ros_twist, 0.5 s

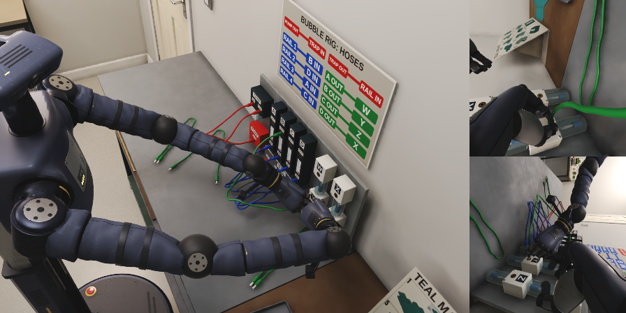R 742 -193 220, 63 39 -67, -53 85 0, 12, tips 17 28 106, 17 66 107, 6 44 74, -10 40 66, -21 39 60. L 751 -58 111, 72 15 -68, -20 98 0, 0, tips 17 -36 124, 16 -56 125, 7 -45 62, -10 -43 56, -22 -42 51. Base. Camera 344 -804 1157, 16 69 -71, 97 -23 0

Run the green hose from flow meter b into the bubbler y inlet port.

right_twist: {linear: {x: 0.000, y: 0.000, z: 0.000}, angular: {x: 0.00, y: 0.00, z: 0.00}}
right_gripper: {position: 0.012}
right_thumb: {thumb_x: 0.000, thumb_y: 0.000, thumb_z: 0.000}
right_index: {index_x: 0.000, index_y: 0.000, index_z: 0.000}
right_middle: {middle_x: 0.000, middle_y: 0.000, middle_z: 0.000}
right_ring: {ring_x: 0.000, ring_y: 0.000, ring_z: 0.000}
right_little: {little_x: 0.000, little_y: 0.000, little_z: 0.000}
left_twist: {linear: {x: 0.005, y: 0.002, z: 0.000}, angular: {x: 0.00, y: 0.00, z: 0.00}}
left_gripper: {position: 0.000}
left_thumb: {thumb_x: 0.001, thumb_y: -0.017, thumb_z: -0.011}
left_index: {index_x: 0.004, index_y: 0.018, index_z: -0.013}
left_middle: {middle_x: 0.000, middle_y: 0.000, middle_z: 0.000}
left_ring: {ring_x: 0.000, ring_y: 0.000, ring_z: 0.000}
left_little: {little_x: 0.000, little_y: 0.000, little_z: 0.000}
cmd_vel: {linear: {x: 0.000, y: 0.000}, angular: {z: 0.000}}
